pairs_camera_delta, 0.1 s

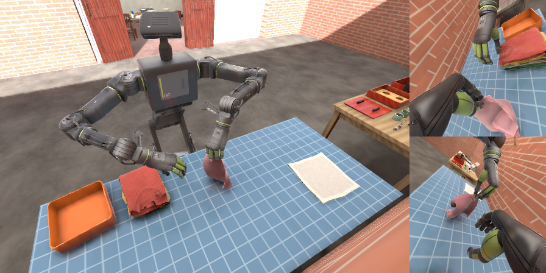R -124 145 770, 26 70 67, 96 -24 -12, 50, tips 15 14 124, 21 79 126, 4 79 125, -12 80 121, -28 82 110. L 32 80 798, 0 74 67, 47 -59 65, 1, tips 14 -37 125, 20 -52 126, 3 -54 126, -13 -47 122, -27 -49 109. Base. Camera 1607, 0 -74 -68

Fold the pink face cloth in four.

R: position x=+13 y=+0 z=+7 rotation rx=+0.1 ry=+1.4 rz=-2.2 grip=+1 thumb thumb_x=+0 thumb_y=+0 thumb_z=+0 index index_x=+0 index_y=+0 index_z=+0 middle middle_x=+0 middle_y=+0 middle_z=+0 ring ring_x=+0 ring_y=+1 ring_z=+0 little little_x=+0 little_y=+0 little_z=+0 | L: position x=+20 y=-24 z=-11 rotation rx=-0.8 ry=-3.4 rz=-2.2 grip=-1 thumb thumb_x=+6 thumb_y=-34 thumb_z=-17 index index_x=-1 index_y=+19 index_z=-9 middle middle_x=+1 middle_y=+11 middle_z=-6 ring ring_x=+0 ring_y=+0 ring_z=+0 little little_x=+0 little_y=+0 little_z=+0 | base forward=+0 left=+0 turn_left=+0.0
